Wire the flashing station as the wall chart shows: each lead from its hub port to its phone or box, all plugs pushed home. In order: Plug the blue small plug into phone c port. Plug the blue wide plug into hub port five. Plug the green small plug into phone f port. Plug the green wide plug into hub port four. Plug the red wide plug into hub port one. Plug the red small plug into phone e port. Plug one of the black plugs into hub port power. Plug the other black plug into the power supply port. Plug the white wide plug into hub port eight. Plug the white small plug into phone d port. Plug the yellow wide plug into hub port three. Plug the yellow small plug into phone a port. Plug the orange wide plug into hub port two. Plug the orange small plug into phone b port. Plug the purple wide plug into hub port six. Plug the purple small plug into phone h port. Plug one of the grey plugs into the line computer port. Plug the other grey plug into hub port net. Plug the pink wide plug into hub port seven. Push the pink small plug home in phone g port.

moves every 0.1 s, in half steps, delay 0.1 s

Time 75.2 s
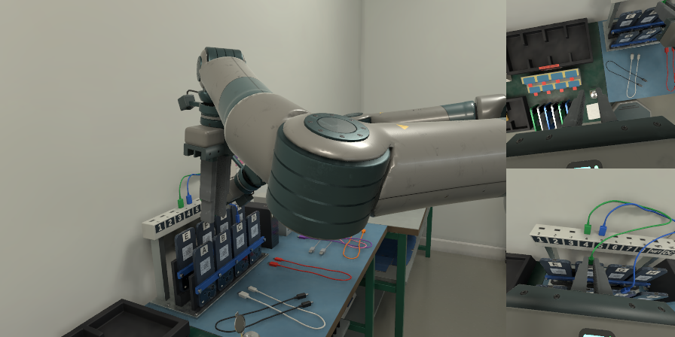C513 R460590503434562542554500584020e574537525 L478562418485599508550500587027e517523337

R508494499 L551582577524510537500
R514486496 L551582579524510537500
R526468486 L545566566521510529500
R537452478 L536546547516508522500
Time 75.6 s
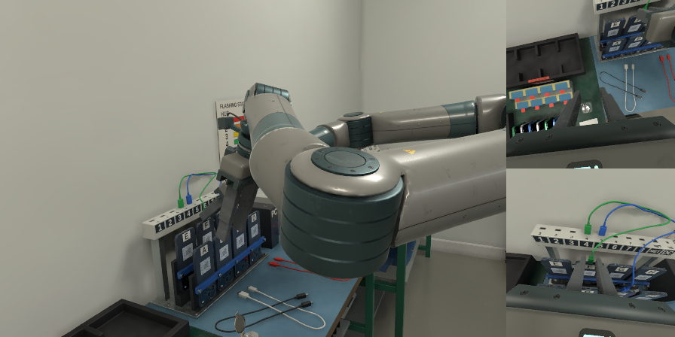C513 R461588502434562542554500584023e574535526 L486577431464591522555501584046e519533333

R545432475 L522524527
R547420476500502500506e502462510 L512510512507502505500
R548416484497512496500e498460498
R554426494492526489500
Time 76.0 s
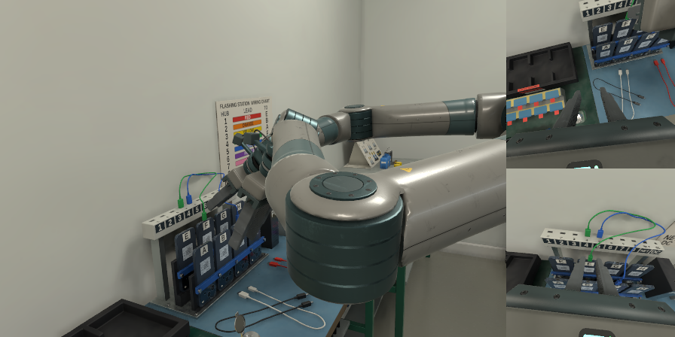C513 R468577498434561543554500584029e575528528 L489581435459586528557500582046e520536332

R556452509483550480500 L502496502500500500500
R562482521474570476500
R563504531465584473500
R564516533460590476500 L502498500
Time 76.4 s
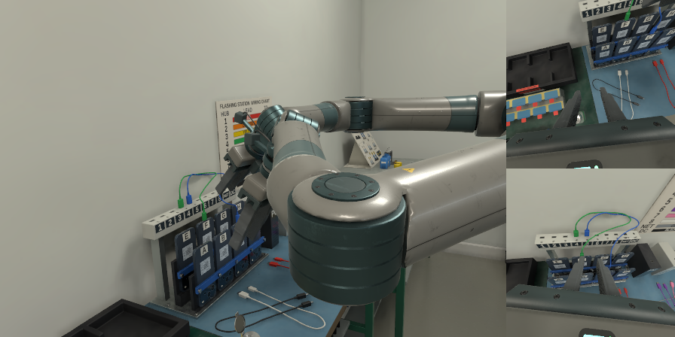C513 R476569499451571551573501568029e572524523 L489581435459586529557500582046e520536332

R562520533456594480500
R559522529453594485500e488488449
R557520528452594493500e492482475
R553516526451594500500e501488506
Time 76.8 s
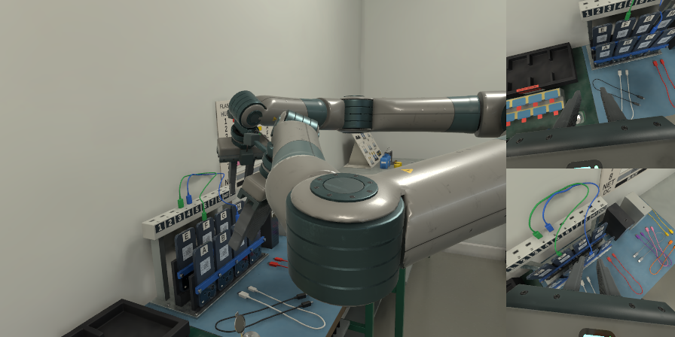C513 R486573505490588546598501519029e569523512 L489581435459586529557500582046e520536332

R548516525453594507500e513504545
R544516523454594513500e525512583 Le498494502
R540516524457594521500
R537514527460594527500
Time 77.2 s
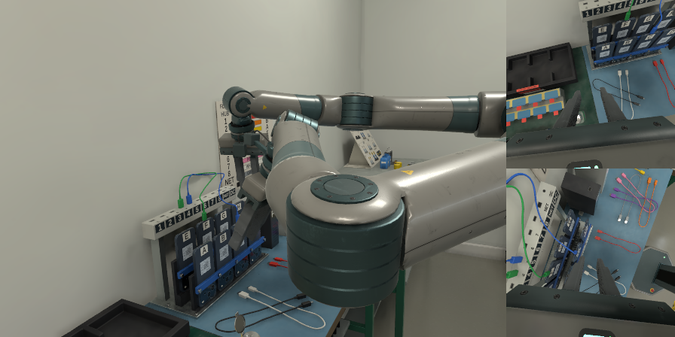C513 R495577510506599516590501456029e573523525 L489581435459586529557500582046e520535332

R533512527463594532500
R529512530467594537500
R528510534472594543500
R528510538479594546500
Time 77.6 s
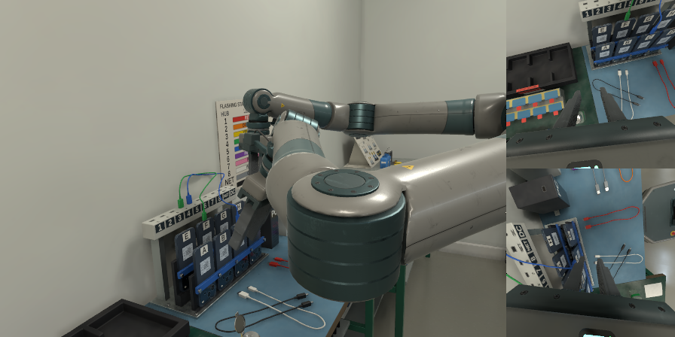C513 R499579514492600497557502418029e583531544 L489581436459586529557500582046e520535332

R527508540485594549500e589574589
R527508542491594548500e577568567
R527508546500592549500e562562545
R527512546505588546500
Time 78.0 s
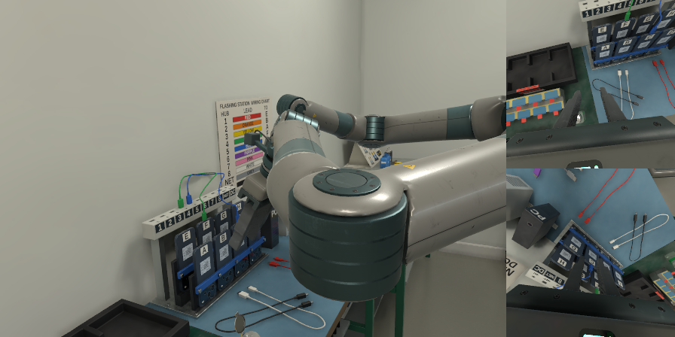C513 R503581521462593501503502400029e599544562 L489581435459586529557500582046e520535332

R525530541508574537500
R521552531507558529500
R513580520505536517500
R508600511
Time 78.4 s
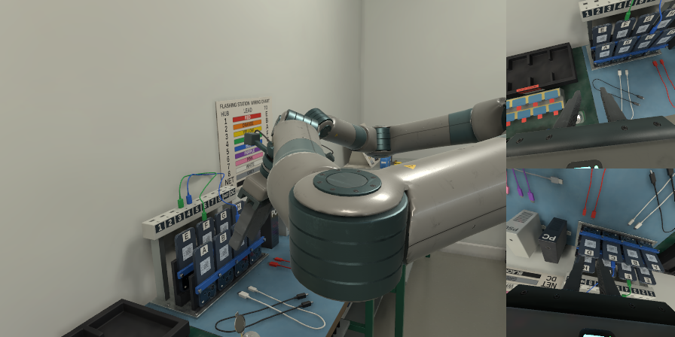C513 R507586528447581525458500409029e606553565 L489581435459586529557500582046e520535332

R505614503
R504620499
R504620499
R504620499
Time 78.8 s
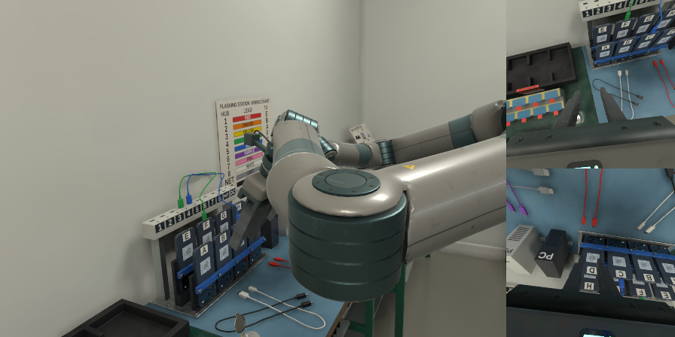C513 R508605530447579530451500413029e609565563 L489581435459586529557500582046e520535332

R502614498500500502500
R502606498
R502582498e510536484
R504558499
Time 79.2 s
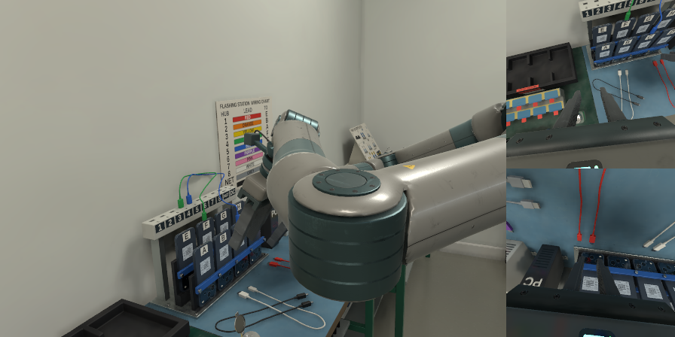C513 R508625529447579530450500413029e612576560 L489581435459586529557500582046e520535332

R504530501
hold
R502502502
hold
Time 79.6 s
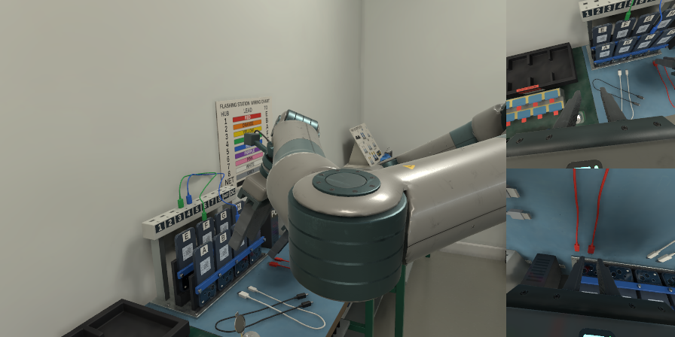C513 R508633529446579530451500413029e614579559 L489581435459586529557500582046e520535332

L502498502
R502498500
hold
hold
R502498498
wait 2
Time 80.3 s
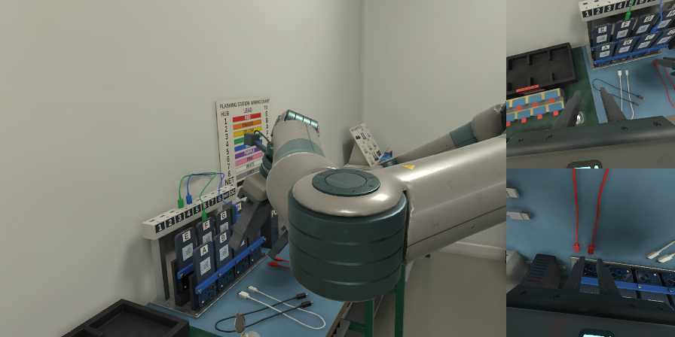C513 R508633529446579530451500413029e614579559 L489581435459586529557500582046e520535332

hold
R502504502
R503512504
R503524504500498500500
R503532504
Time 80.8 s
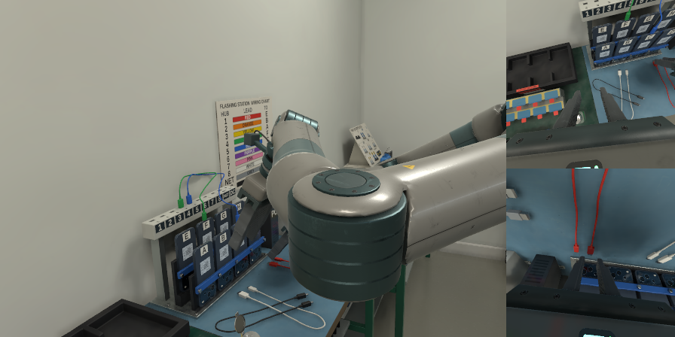C513 R508635529446579530451500413029e614580558 L489581435459586529557500582046e520535332

R503534504
R502528502
R502520502
R502514502
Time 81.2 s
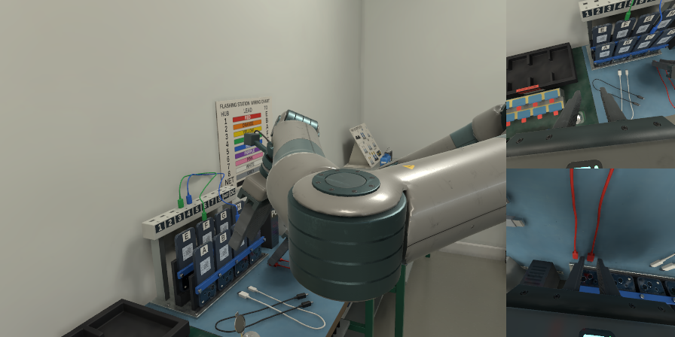C513 R508640530446579530451500413029e615582557 L489581436459586529557500582046e520535332

hold
hold
hold
R502498500502500500471
hold
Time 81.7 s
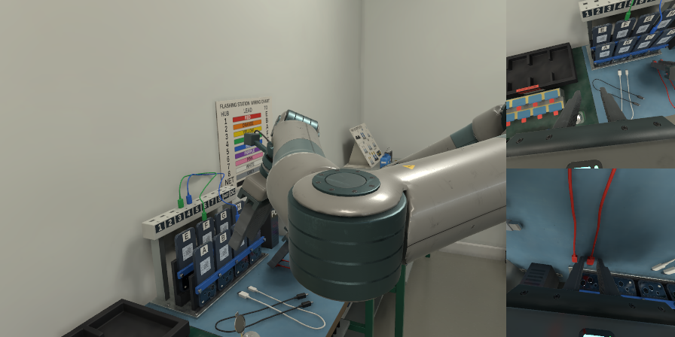C513 R508642530446579530451500413029e615583557 L489581435459586529557500582046e520535332

hold
hold
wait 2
R502490502
R502478502
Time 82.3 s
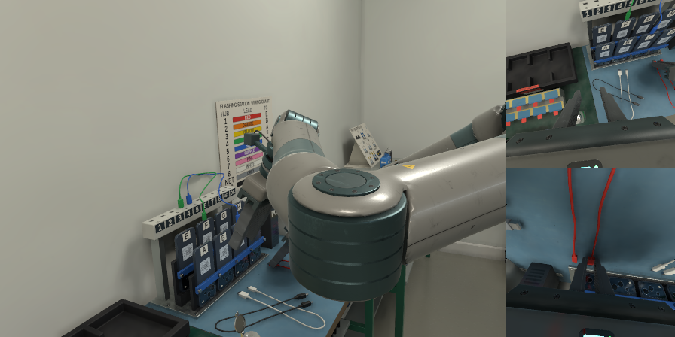C513 R508642530446579530451501413016e615583557 L489581435459586529557500582046e520535332

R502454502
R504432499498498500500
R503414495497490496500
R506408489497478492500
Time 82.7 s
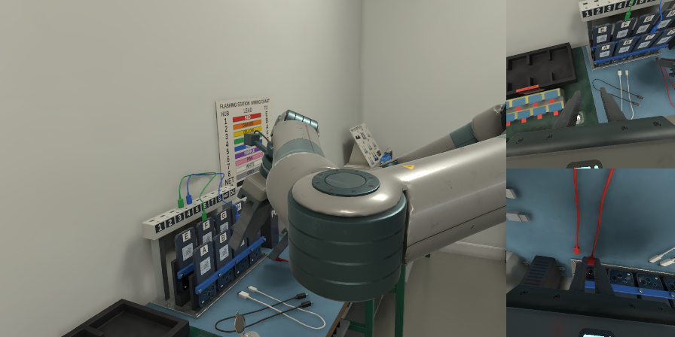C513 R508632530446579529453500412016e614578559 L489581436459586529557500582046e520535332

R511414478496456486500e501430544
R515426469495436481500e508420551
R520436462494418475500
R526442458495406470500
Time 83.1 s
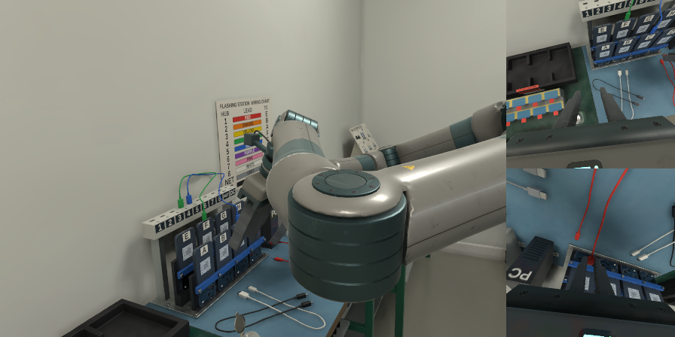C513 R510619525448585510484502401016e615565567 L489581436459586529557500582046e520535332

R530444457499400470500
R532446459503398469500
R532446459508396470500
R532446461512396472500
